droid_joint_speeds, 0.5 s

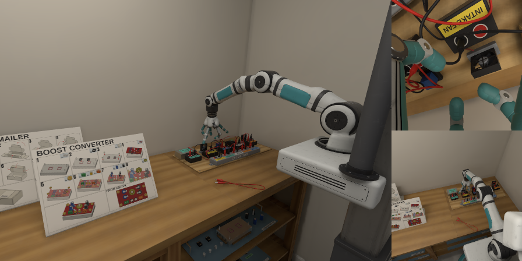R joints 2 67 49 -9 60 -3, 800 -55 132, 6 -13 -99, 99 9 5, 50, tips 0 -33 134, 111 -36 131, 19 27 134, -19 26 133, -113 -37 129. Torso joints 814. Base. Camera -201 865 570, 76 -59 -28, -61 -79 4

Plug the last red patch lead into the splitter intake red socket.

[-0.06, -0.24, 0.38, 0.31, -0.21, 0.10, 0.82, 0.000, 0.024, -0.001, 0.000, 0.000, 0.000, -0.016, -0.020, 0.000, 0.016, -0.021, -0.001, 0.000, 0.000, 0.000, 0.000, 0.000, 0.000, 0.000]
